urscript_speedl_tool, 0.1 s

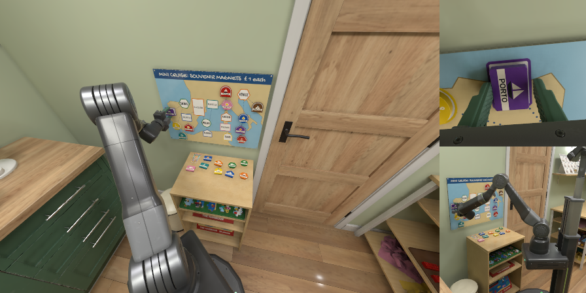R -315 422 831, 19 -5 98, -1 -100 -4, 48. Base. Head -40 40. Camera 742, 0 64 77, 100 0 0

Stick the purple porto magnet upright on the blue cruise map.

speedl(in_tool([0.002, 0.013, 0.019, 0.19, 0.00, 0.05]), a=5)
rq_move(144)
set_base([0.000, 0.000, 0.00])
set_head([0.00, 0.00])
